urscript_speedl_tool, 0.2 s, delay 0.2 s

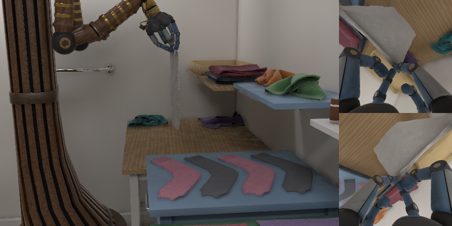R 14 65 1837, 45 87 18, 88 -47 8, 3, tips 0 -9 178, 34 0 132, 2 14 180, -34 0 133. L -5 62 2068, 48 87 -10, -88 47 -8, 2, tips 0 8 177, 34 0 132, -2 -14 180, -34 0 132. Camera 1282, 0 20 98, 100 1 0

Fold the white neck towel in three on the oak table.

speedl(in_tool([-0.016, 0.092, 0.136, -0.26, 0.01, -0.03]), a=5) # right
rq_move(254) # right
set_thumb([0.000, 0.000, 0.000]) # right
set_index([0.000, 0.000, 0.000]) # right
set_middle([0.000, 0.000, 0.000]) # right
set_ring([0.000, 0.000, 0.000]) # right
speedl(in_tool([-0.020, -0.090, 0.136, 0.23, -0.01, 0.05]), a=5) # left
rq_move(255) # left
set_thumb([0.000, 0.000, 0.000]) # left
set_index([0.000, 0.000, 0.000]) # left
set_middle([0.000, 0.000, 0.000]) # left
set_ring([0.000, 0.000, 0.000]) # left
